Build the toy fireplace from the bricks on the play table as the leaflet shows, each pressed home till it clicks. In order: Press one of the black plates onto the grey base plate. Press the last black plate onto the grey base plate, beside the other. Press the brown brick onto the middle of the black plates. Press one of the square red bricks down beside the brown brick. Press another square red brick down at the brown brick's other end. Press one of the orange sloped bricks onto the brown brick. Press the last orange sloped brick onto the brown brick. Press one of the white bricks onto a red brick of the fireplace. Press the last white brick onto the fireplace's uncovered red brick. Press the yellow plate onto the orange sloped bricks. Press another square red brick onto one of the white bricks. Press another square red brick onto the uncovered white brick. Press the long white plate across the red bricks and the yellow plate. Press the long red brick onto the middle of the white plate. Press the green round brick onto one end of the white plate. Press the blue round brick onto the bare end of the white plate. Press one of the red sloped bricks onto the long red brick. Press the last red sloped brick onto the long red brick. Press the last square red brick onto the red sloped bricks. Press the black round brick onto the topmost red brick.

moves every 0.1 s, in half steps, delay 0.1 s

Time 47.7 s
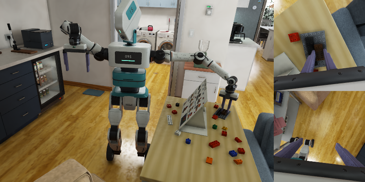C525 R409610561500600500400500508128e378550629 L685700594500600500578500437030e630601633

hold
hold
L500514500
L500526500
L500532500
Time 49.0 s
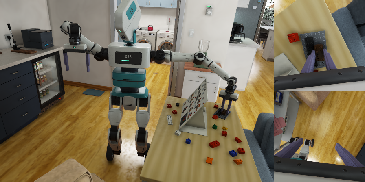C525 R410610561500600500400500508128e378550629 L686701594500600500578500437030e630601633

hold
L500510500
L500520500
L500526500
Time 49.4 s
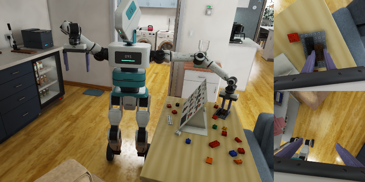C525 R409610561500600500400500508128e378550629 L686701594500600500578500437030e630601632

L498532499
hold
hold
hold
L498540499
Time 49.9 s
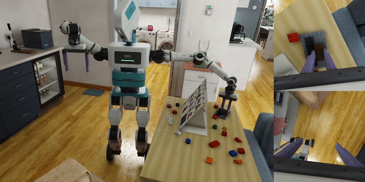C525 R409610561500600500400500508128e378550629 L686701594501600499578499438031e629602632

L500550500
hold
L498550499
hold
